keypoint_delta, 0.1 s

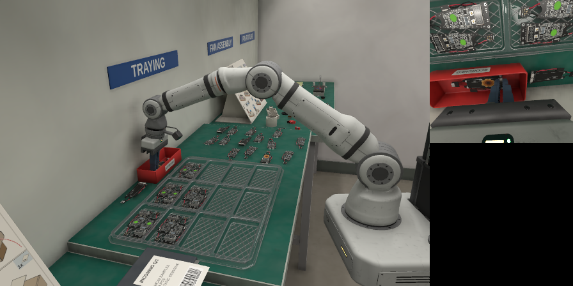R -234 495 1086, -13 99 4, -32 0 -95, 6. Base. Camera 1410, -1 35 94, 100 3 0

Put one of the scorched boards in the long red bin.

R500510500501501504498501496 B500500500
